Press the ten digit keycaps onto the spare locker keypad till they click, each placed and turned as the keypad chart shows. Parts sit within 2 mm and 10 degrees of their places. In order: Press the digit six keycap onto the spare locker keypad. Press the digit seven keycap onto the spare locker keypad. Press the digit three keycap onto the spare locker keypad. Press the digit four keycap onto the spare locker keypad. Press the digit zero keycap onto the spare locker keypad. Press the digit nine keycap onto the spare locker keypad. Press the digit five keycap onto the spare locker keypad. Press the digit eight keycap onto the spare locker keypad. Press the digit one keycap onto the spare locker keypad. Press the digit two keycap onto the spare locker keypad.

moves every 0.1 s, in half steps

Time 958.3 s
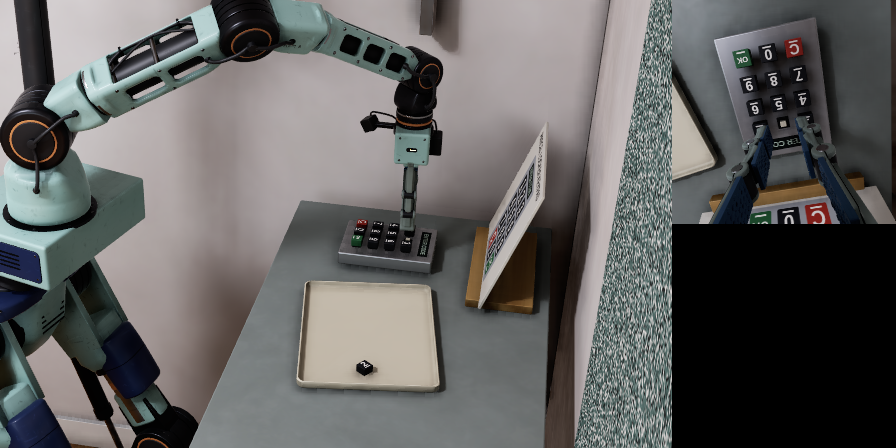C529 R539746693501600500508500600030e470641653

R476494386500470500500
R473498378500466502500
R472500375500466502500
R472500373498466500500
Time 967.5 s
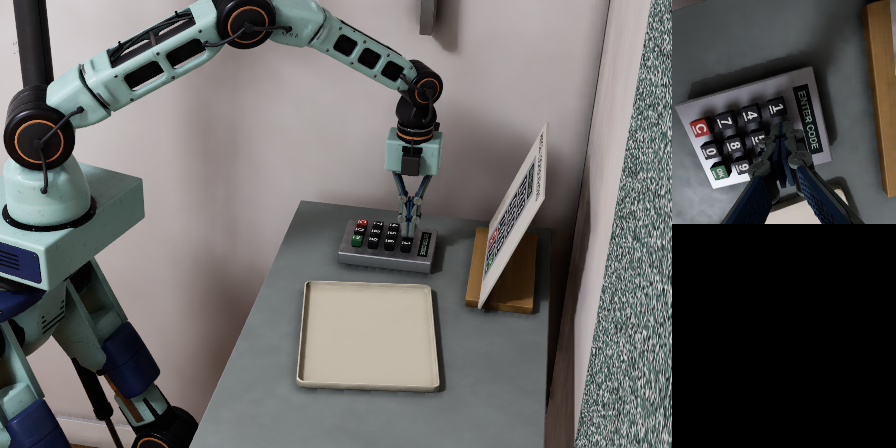C529 R540752695500600500598500482000e468641665

hold
R500512500
R500506500
R500500500
R500498500
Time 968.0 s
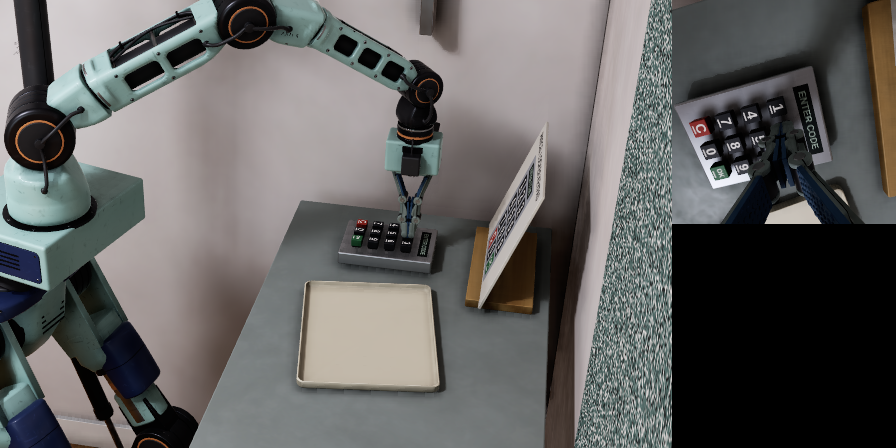C529 R540752695500600499598500482000e468641665

hold
hold
hold
R498484500
R498468500500500500540
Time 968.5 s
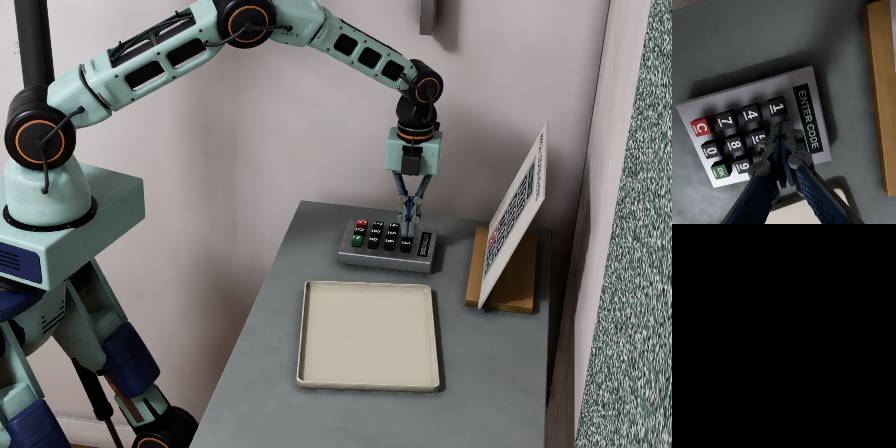C529 R540751695500600500598500482000e468640665

R494450499500500500540
R490440497500500500540
R481430494500500500540
R477432493500498502540
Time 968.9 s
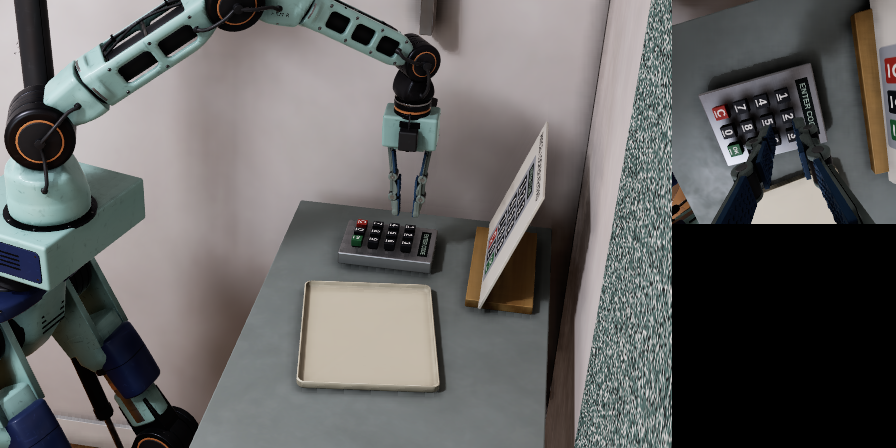C529 R538739694501600500598499482030e463632664

R477442493500498502540
R479454495500500502540
R483470496500500500540
R490482497500500500540
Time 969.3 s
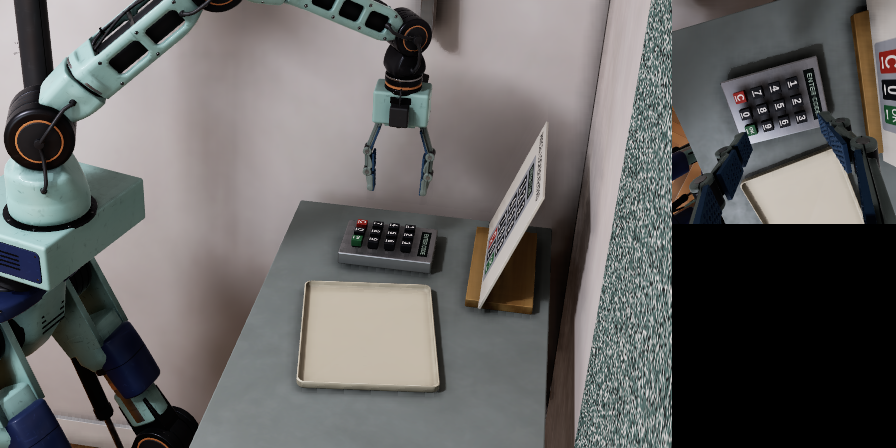C529 R534728693501600500598500483088e457625662

R496492499500500502540
R500498500500500502536
hold
hold
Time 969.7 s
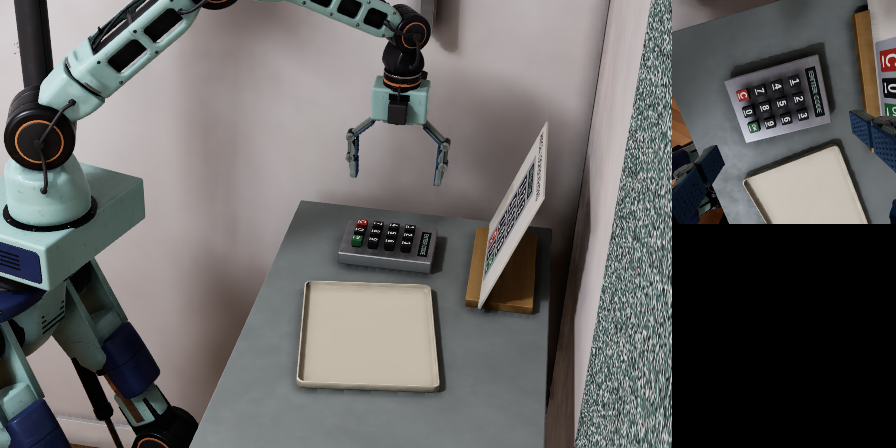C529 R533727693500600500598500483138e457625662

hold
hold
hold
hold
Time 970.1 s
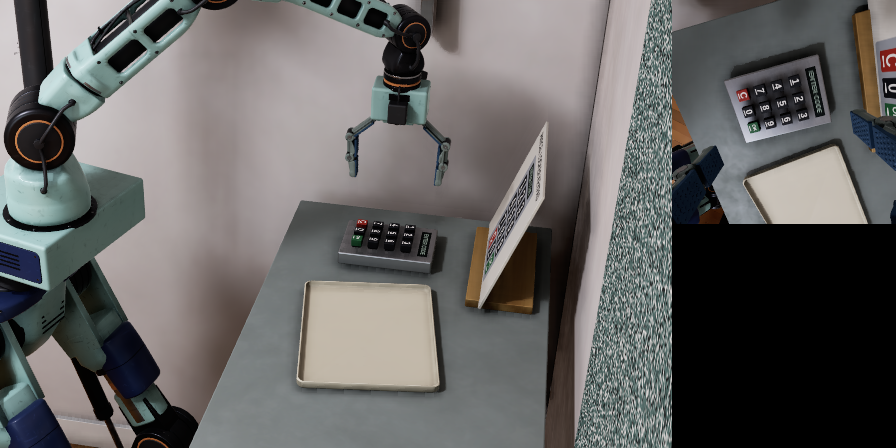C529 R533727693500600500598500483138e457625662

hold
hold
hold
hold
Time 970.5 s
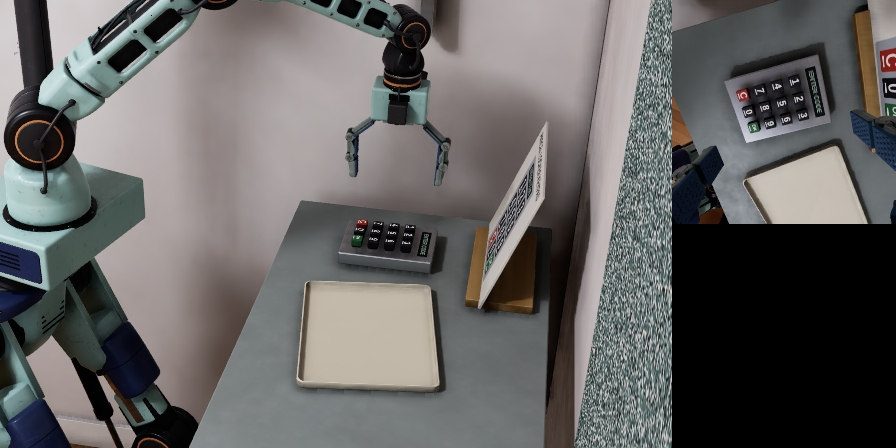C529 R533727693500600500598500483138e457625662

done
